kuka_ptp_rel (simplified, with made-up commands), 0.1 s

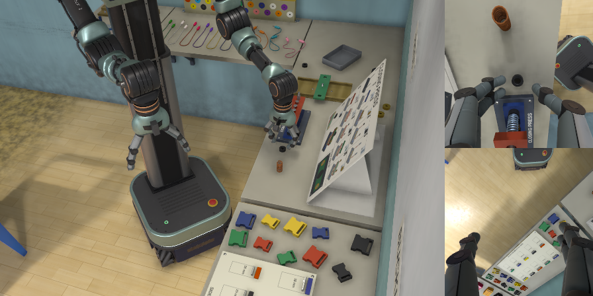R joints 45 -8 68 -6 -112 -87, 620 -171 322, 0 0 -100, 0 100 0, 126, tips 0 -75 146, 12 74 147, -12 74 147. L joints 12 6 67 6 -80 36, 475 289 43, 0 0 -100, -78 -63 0, 43, tips 0 31 146, 12 -29 147, -12 -30 147. Torso joints 901. Base. Camera 1465 -333 1102, -68 27 -68, 43 90 -8

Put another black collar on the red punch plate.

R: PTP_REL {A1 0.03, A2 0.01, A3 -0.06, A4 0.01, A5 0.03, A6 0.01}
L: PTP_REL {A1 0.37, A2 -0.06, A3 -1.17, A4 -0.05, A5 0.79, A6 -0.10}
L: GRIP(33.4)
L: SET_thumb({thumb_x 0.0, thumb_y -2.6, thumb_z 0.0})
L: SET_index({index_x 0.0, index_y 2.8, index_z 0.0})
L: SET_middle({middle_x 0.0, middle_y 3.1, middle_z 0.0})
